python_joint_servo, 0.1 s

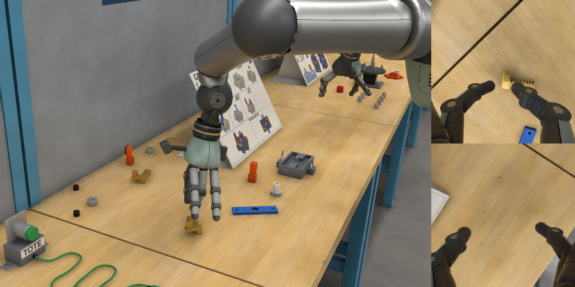R joints 107 56 -119 122 -78 -22 -76, 498 -347 155, 30 -25 -92, -63 -77 0, 90, tips 0 -55 145, 23 103 129, 0 53 147, -23 103 129. L joints 105 71 -126 113 -74 -16 -83, 427 467 87, 5 23 -97, 84 -54 -8, 22, tips 0 21 144, 23 -102 129, 0 -19 146, -23 -102 129. Torso joints 828. Base. Camera -223 1203 619, 58 -72 -37, -77 -64 4
right.servo_j([1.866, 0.976, -2.074, 2.134, -1.368, -0.388, -1.318])
right.gripper.move(0.090)
right.move_thumb(0.000, -0.055, 0.145)
right.move_index(0.023, 0.103, 0.129)
right.move_middle(0.000, 0.053, 0.147)
right.move_ring(-0.023, 0.103, 0.129)
left.servo_j([1.832, 1.246, -2.203, 1.964, -1.290, -0.278, -1.451])
left.gripper.move(0.022)
left.move_thumb(0.000, 0.021, 0.144)
left.move_index(0.023, -0.102, 0.129)
left.move_middle(0.000, -0.019, 0.146)
left.move_ring(-0.023, -0.102, 0.129)
torso.move(0.828)
base.move(0.000, 0.000, 0.000)

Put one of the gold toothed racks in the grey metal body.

right.servo_j([1.863, 0.975, -2.075, 2.132, -1.366, -0.389, -1.319])
right.move_thumb(0.000, -0.054, 0.145)
right.move_middle(0.000, 0.052, 0.147)
left.servo_j([1.799, 1.218, -2.224, 1.935, -1.240, -0.291, -1.432])
left.move_thumb(0.000, 0.020, 0.145)
left.move_index(0.023, -0.103, 0.129)
left.move_ring(-0.023, -0.103, 0.129)
torso.move(0.829)
